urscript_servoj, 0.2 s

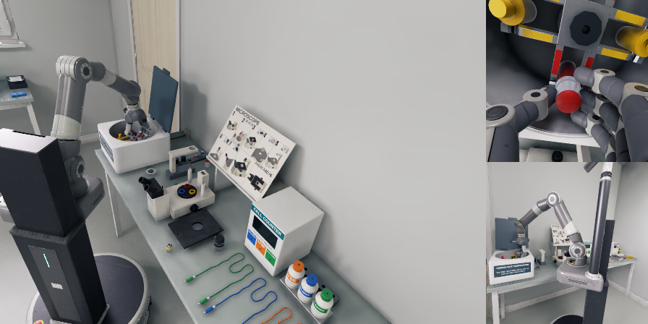R joints -5 24 -12 102 -18 65 12, 586 -65 951, -2 -9 -100, 82 -57 3, 25, tips 0 -24 176, 30 17 176, 0 25 178, -30 17 176. Torso joints 699. Base. Camera -810 -751 1844, 83 4 -56, 13 -98 12
servoj([-0.0928, 0.4206, -0.2071, 1.7773, -0.3189, 1.1334, 0.2070])
rq_move(212)
set_thumb([0.000, -0.024, 0.176])
set_index([0.030, 0.017, 0.176])
set_middle([0.000, 0.025, 0.178])
set_ring([-0.030, 0.017, 0.176])
set_torso([0.699])
set_base([0.000, 0.000, 0.0000])

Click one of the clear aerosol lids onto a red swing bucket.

servoj([-0.0938, 0.4028, -0.2088, 1.7647, -0.3314, 1.1693, 0.1938])
rq_move(238)
set_thumb([0.000, -0.017, 0.174])
set_index([0.030, 0.016, 0.176])
set_middle([0.000, 0.012, 0.174])
